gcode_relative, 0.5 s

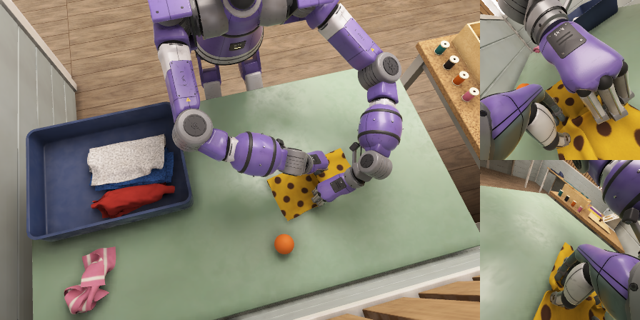R 460 144 16, 0 0 -100, -15 99 0, 21, tips 15 26 125, 21 63 125, 4 62 125, -13 61 122. L 558 157 16, 0 -1 -100, -15 99 -1, 22, tips 15 -25 124, 21 -61 125, 4 -61 125, -12 -59 122. Base. Camera 766 -184 1040, -36 10 -93, 25 97 1

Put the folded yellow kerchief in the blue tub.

T1 G91 G1 X0.0 Y0.0 Z0.0 A0.0 B0.0 C0.0 S0.0
T1 M100 (thumb) 0.4 8.3 -0.5
T1 M100 (index) 0.0 -8.2 0.3
T1 M100 (middle) 0.0 -7.8 0.2
T1 M100 (ring) 0.0 -8.0 0.1
T2 G91 G1 X0.0 Y0.0 Z0.0 A0.0 B0.0 C0.0 S3.1
T2 M100 (thumb) -0.8 -6.5 0.4
T2 M100 (index) 0.0 7.4 0.8
T2 M100 (middle) 0.0 7.6 0.2
T2 M100 (ring) -0.1 8.8 0.1
